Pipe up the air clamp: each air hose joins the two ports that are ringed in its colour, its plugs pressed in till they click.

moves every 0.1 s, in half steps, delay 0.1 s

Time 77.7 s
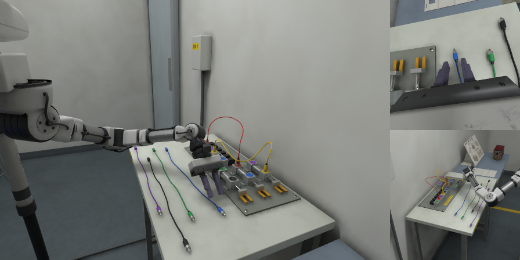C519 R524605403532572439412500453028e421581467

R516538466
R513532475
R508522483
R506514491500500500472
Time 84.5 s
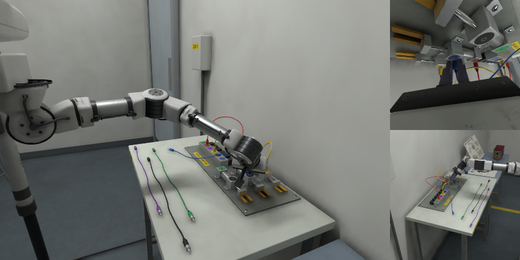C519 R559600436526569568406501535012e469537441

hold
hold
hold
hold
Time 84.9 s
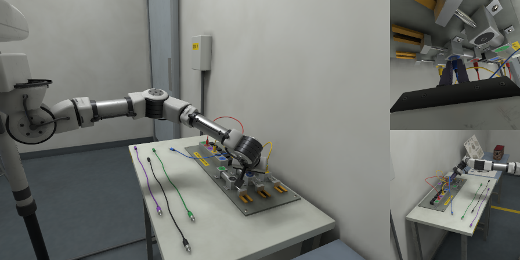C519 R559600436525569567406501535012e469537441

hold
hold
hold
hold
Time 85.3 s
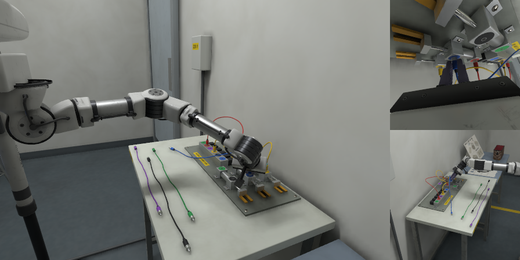C519 R559600436525569567406501535012e469537441

hold
hold
hold
hold
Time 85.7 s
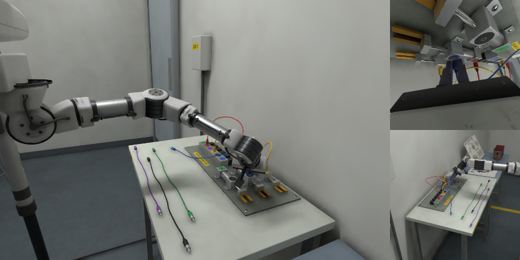C519 R559600436525569567406501535012e469537441

hold
hold
hold
R500496500502500499516
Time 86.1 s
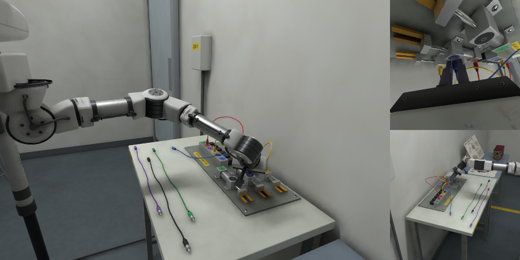C519 R559600436525569567406501535012e469537441

hold
hold
hold
hold
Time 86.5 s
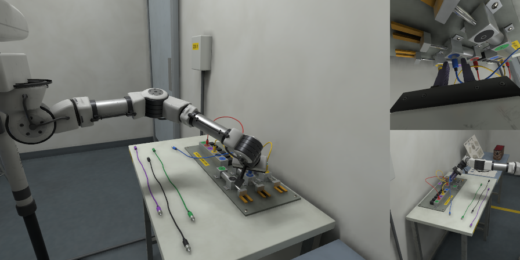C519 R559599436526569568406501534028e469536441

R497496492
R495486484
R483472478500504507500
R468462476500506514500e495464503
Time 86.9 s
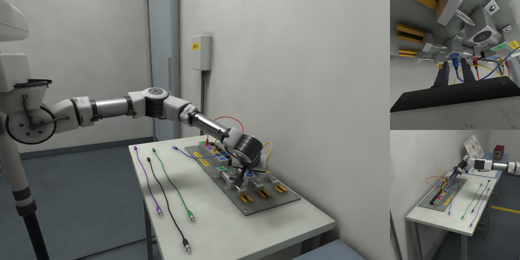C519 R559597434526569568406501535028e469536441

R448458486500512526500e485458517
R430460502501518538500e475460531
R416468525498524549500e459462548
R406476539496526553500e451462553
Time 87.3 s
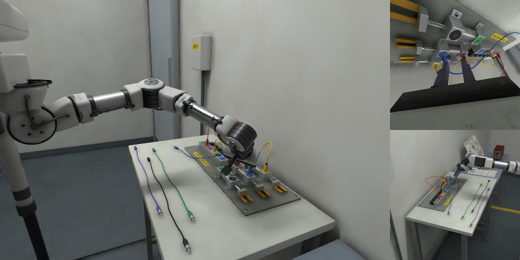C519 R547589432518573566412482544028e466528444

R398480549494528554500e442460557
R398480552493530552500
R396478553490532551500
R395480556490534551500
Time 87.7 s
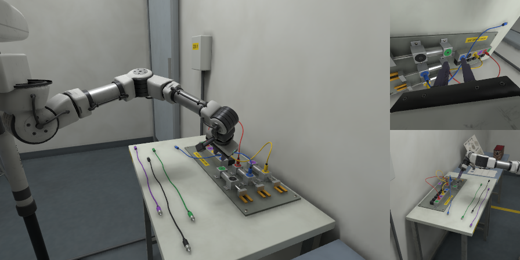C519 R527585442503579561435455562028e455520455

R400484560489536550500e426468548
R410490568488536548500e427474542
R425498579488536548500e435482535
R438508592488534548500e443494530
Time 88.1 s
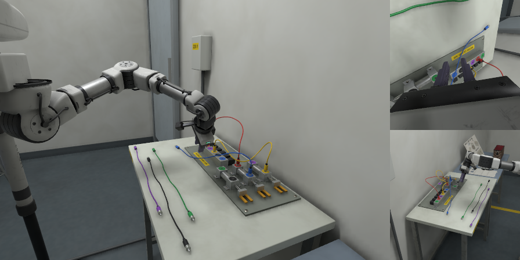C519 R508582454490582556471444578028e439514466

R451514601485534548500e453496523
R456518605485536548500
R460518607484536546500
R460520607484536546500
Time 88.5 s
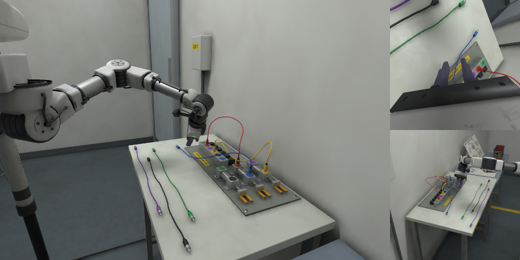C519 R497585475476582552510449585028e429514471

R460518604484534546500e485510510
R461516602483534547500e493506504
R463518598480532546500e504512502
R466524591479532545500e507522503
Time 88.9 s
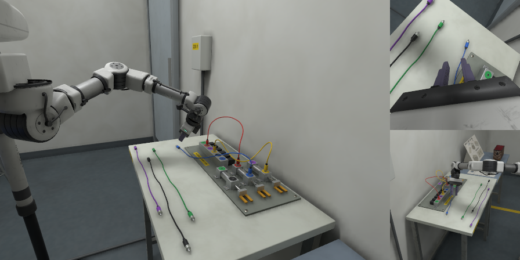C519 R489588497462578550544468584028e426516473

R471536573480528539500e516530502
R479546552481522534500
R487546528486516526500
R495544510491510515500
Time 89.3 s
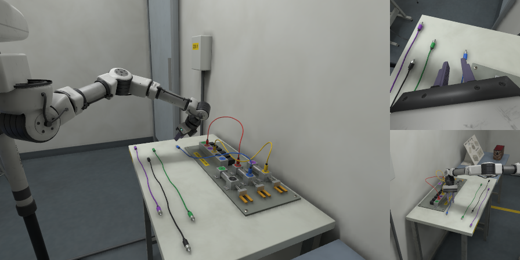C519 R484596510450573546563495577028e428522474

R499530503497506507500
R500516500
R502506499
R499504498
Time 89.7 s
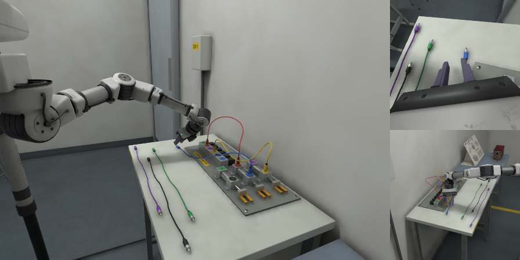C519 R483601511448572547566500575028e431527473

hold
hold
hold
R505508511498510501500
R508516523498524501500
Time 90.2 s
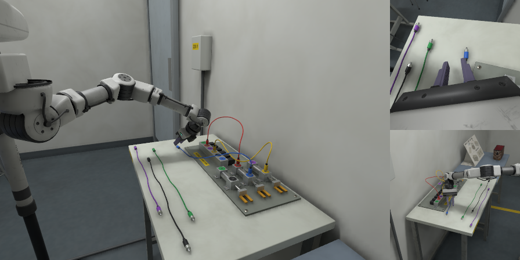C519 R483602511448572547566499575028e430527474

R507528536497534499500
R504534543497536499500e478500510
R494538542497526499500e482506509
R488536534
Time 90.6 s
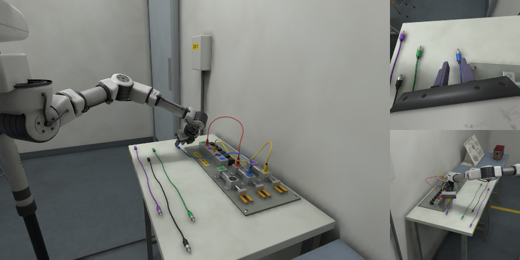C519 R484607518458572555580501560028e428528475

R488530522
R493518512502500499472
R498508504
hold
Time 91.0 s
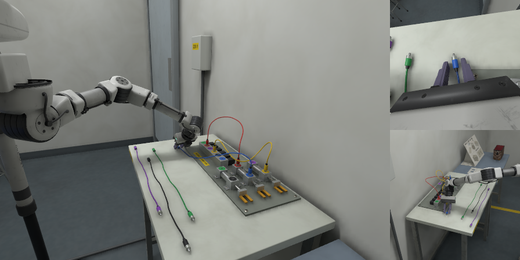C519 R483612523461572557583501556028e426530476

hold
hold
R496504500
R497502499
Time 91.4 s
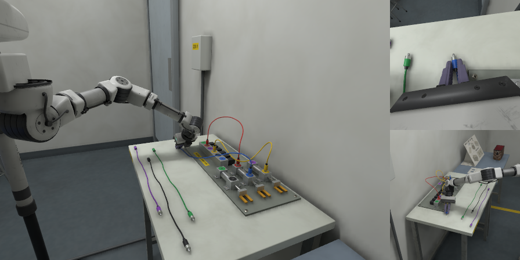C519 R483613523462572558583500555012e426530476

R498490501499498498500
R502472499500498496500
R507440496501494487500
R511414488504492481500e474444500
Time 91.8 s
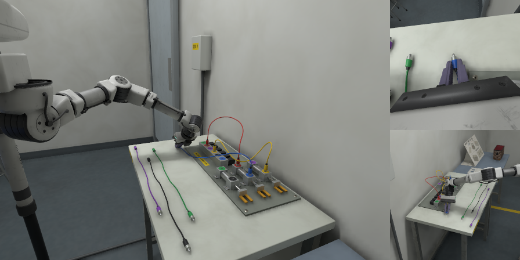C519 R482610523462573557583499556012e424529476

R519394481503488475500e469432496
R526384471500484471500e471432492
R529380467499480472500e479438490
R529380464496478476500e489444486
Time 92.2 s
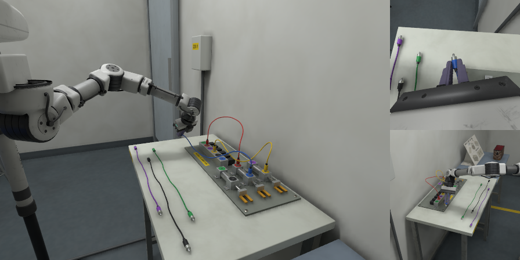C519 R486590519471578556577484562012e419517476

R532384460493478478500e498450482
R536390456491476479500e509456480
R544404443492476481500e524466478
R553422430492474481500e537474476
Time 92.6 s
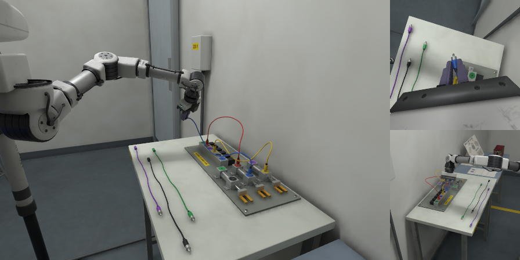C519 R492566511476584548563475574011e418506472

R564440415492472481500e548484474
R572450406491472479500e555488471
R578456400492470477500e556490469
R578458400494470473500e551490469
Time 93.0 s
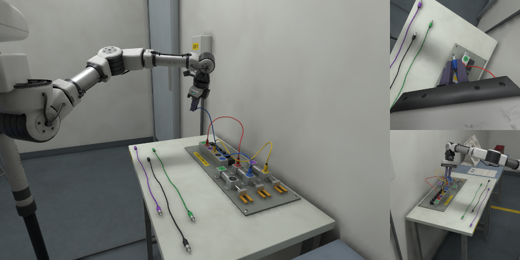C519 R505552494480590539544472586011e427502467

R577466405495470467500e540490474
R570482417495470463500
R561514439496468457500e505526511
R550548463496470453500e486548533
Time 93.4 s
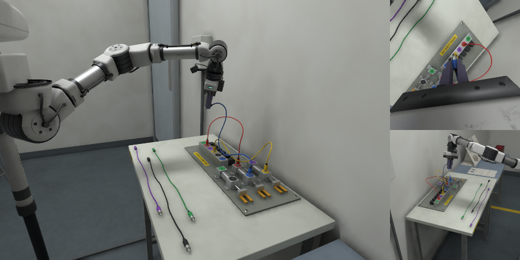C519 R521546475493594532518469593011e435500462

R538582485495472448500e461556547
R529598498494474447500e447560551
R525600503493476445500e442562550
R525596505490480444500e439568546
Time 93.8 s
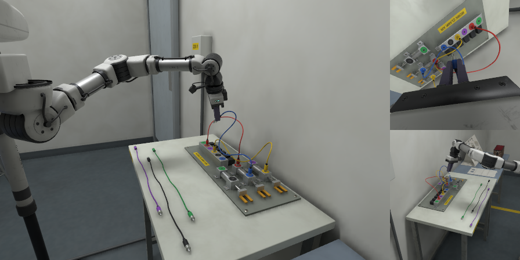C519 R529560470520593531487471595011e429510470

R524592504489482443500e441576541
R522588505487484444500e440586536
R520582501489488450500e449592528
R516576502490492459500e460588519
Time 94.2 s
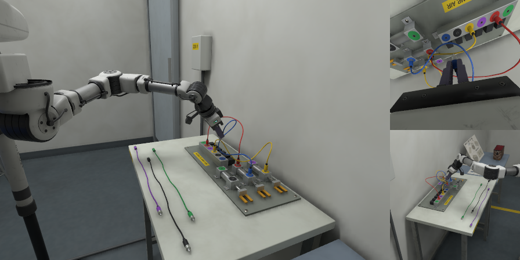C519 R534578471551581529466488593011e418526478

R511564498493494474500
R504548500496496486500
R502528499
R499516503501500497500
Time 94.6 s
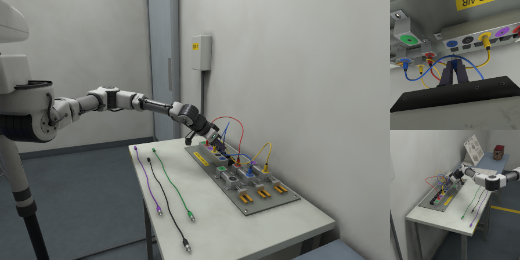C519 R537592471565571528461500592011e412540481

hold
R500504500
hold
hold
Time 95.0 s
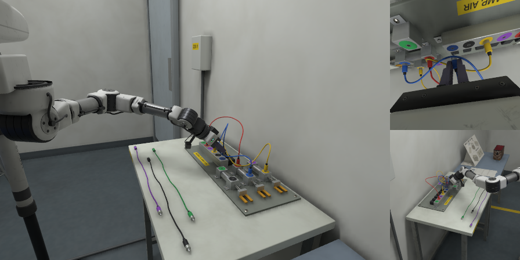C519 R537594471566570528461501592011e412543481

hold
R498504501
R498510501502502499500
R498516501
R499520498
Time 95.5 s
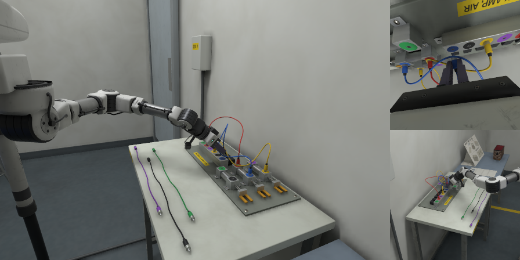C519 R537595471566569528461500592011e412543481

R499522498
R500524500e502508499
R500524500
R500530500
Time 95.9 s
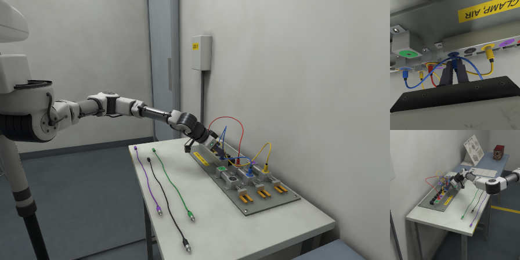C519 R536598471567569528462500592012e411546481

R500534500499500503500
R500534500
R500518500
R500508500
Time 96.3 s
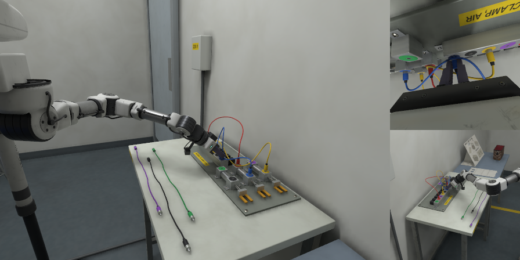C519 R536600471568567529462500592012e411548480

R500502500
R500498500
R500496500
hold
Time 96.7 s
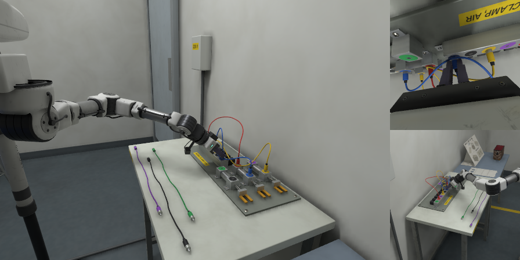C519 R536600471567569528462500592012e411547480

hold
R500496500500500500516
hold
hold
hold
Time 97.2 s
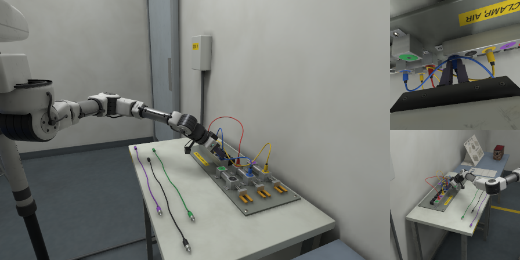C519 R536599471566569528462500592016e412546480

hold
hold
R496498498
R487488494
R475470490e482474505
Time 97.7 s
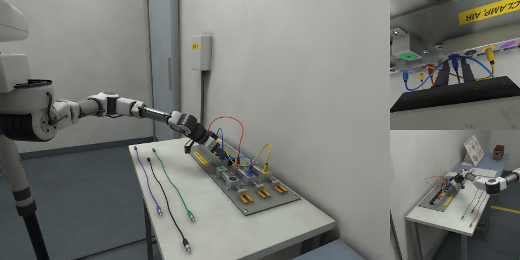C519 R536599471567569528462500592028e412546480

R461452484504502502500
R451438484509504506500
R445434488517506515500
R442444499524510525500e483412496
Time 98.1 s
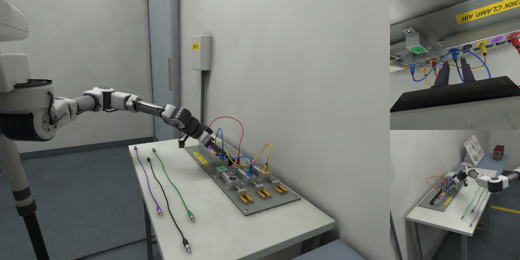C519 R529590468566570529463496593028e406539482

R441460512531516533500e489406490
R435476525532520539500e484410486
R431488533533522543500e483420485
R427492538531522544500
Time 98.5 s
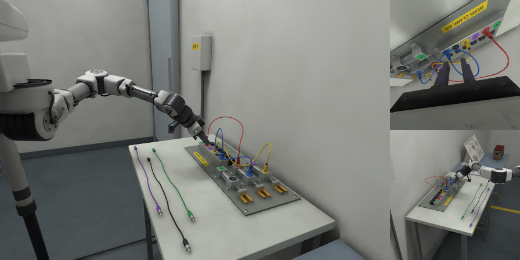C519 R517581470554576538476471593028e402521480

R424494537529524545500e475458490
R422498538525526546500e468494499
R425502539522528545500e466508503
R426508541520528546500e468492499
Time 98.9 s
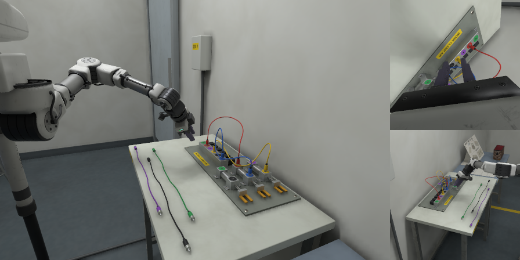C519 R501580477536581547504449586028e397512478

R425514542520528546500e471498500
R426518543519528547500e474502500
R427522545517530549500e473512503
R427522545515530550500e478512502
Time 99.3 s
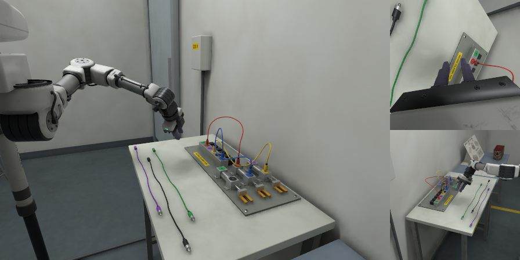C519 R486583486519583553538444574028e390513478

R426524543514530551500
R427522542512528552500e486492497
R427520542510526553500e486502500
R432522539508524552500e496504500
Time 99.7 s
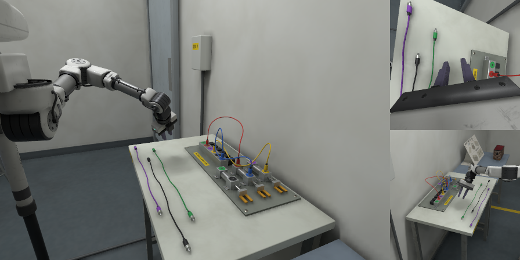C519 R471587495501581559570457557028e386513478

R441528534505522552500e507494500
R454534528503520548500e526492500
R469542518501516542500
R480544510499512532500
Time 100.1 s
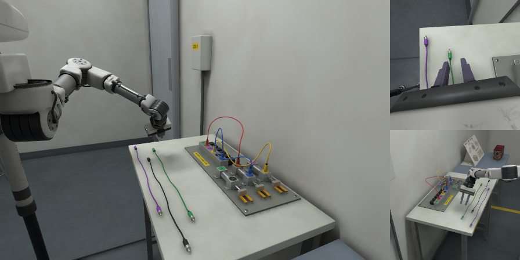C519 R458593502482575563589485543028e387513478

R492542503499508520500
R497530499499504510500
R499518498
R500508500
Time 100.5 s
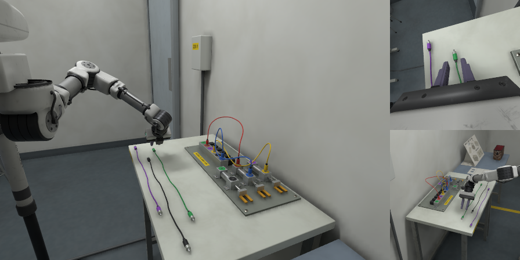C519 R456601504474572564593500538028e393516480

R500504500
hold
hold
hold
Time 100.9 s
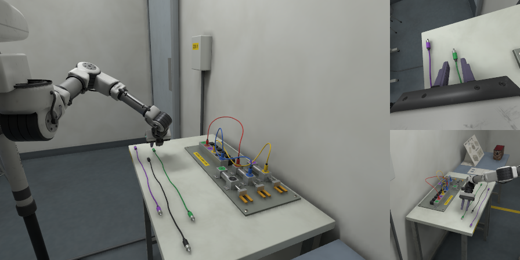C519 R456602503474572565593500538028e393517480

R497508507
R493518514
R489532526498498501500
R486540533
R487540532
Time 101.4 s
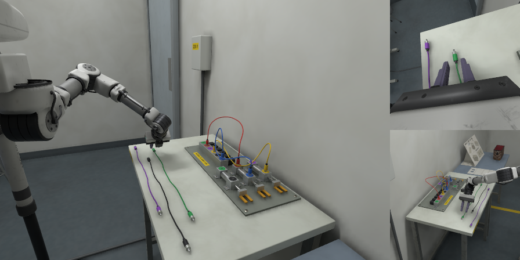C519 R454605506473572564592500538028e392519480

R487534525500498500500
R494522516
R495514510500500500472
hold
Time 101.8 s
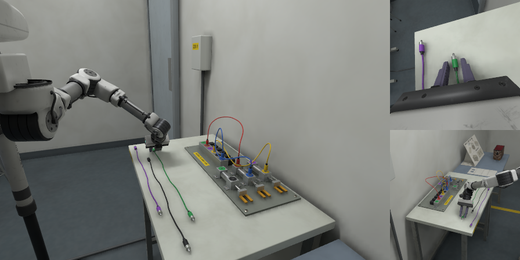C519 R452612512472572563592501539028e392524481

hold
hold
hold
hold
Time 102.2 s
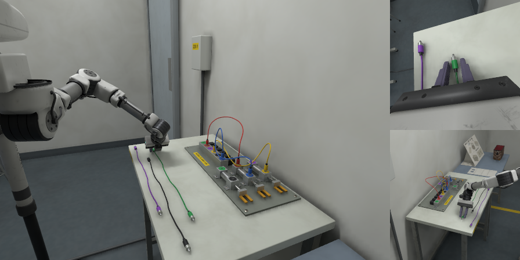C519 R452613512473572564592500539018e391524481

hold
hold
hold
R499492498e499490498
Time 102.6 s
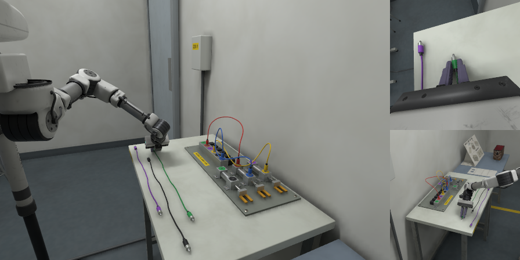C519 R452613512473572564592500539012e391524481

R498480494e498480497
R501464480501500494500e491472494
R502456466502498489500
R508456457502496477500
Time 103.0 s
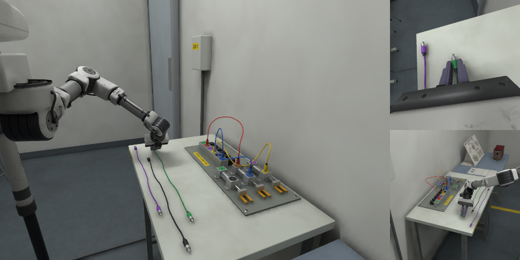C519 R452609511474572564592499539012e390520481

R517462460502494466500
R530472476501492454500
R542478492500490445500
R553480509498490442500
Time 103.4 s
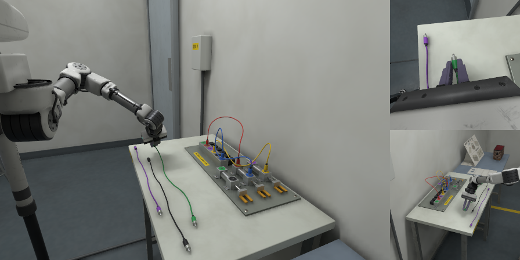C519 R455601503488576564588478542012e382518479

R559480517497490440500e448534498
R562478522494490439500e453542497
R564476521491490439500e453552497
R565476523488490441500e463560498
